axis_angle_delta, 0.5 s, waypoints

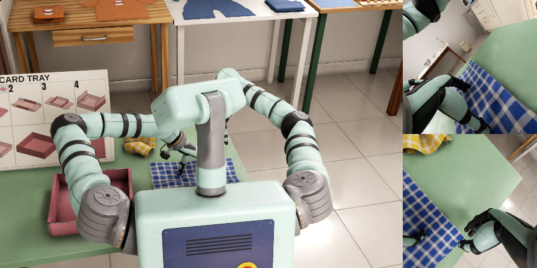R 602 -141 64, -71 -2 -70, 70 1 -71, 18, tips 13 24 105, 18 55 105, 3 54 106. L 516 -28 15, 0 -1 -100, -1 100 -1, 81, tips 13 8 104, 18 -86 105, 4 -86 105. Base. Camera -636 157 972, 81 -14 -57, -16 -99 3

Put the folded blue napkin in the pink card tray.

right position: 0.0 0.0 0.0; gripper: 1.7; thumb: 0.0 0.0 0.0; index: 0.0 0.1 0.0; middle: 0.0 0.0 0.0
left position: 0.0 -0.1 -0.3; thumb: 0.0 0.0 0.0; index: 0.0 0.0 0.0; middle: 0.0 0.0 0.0
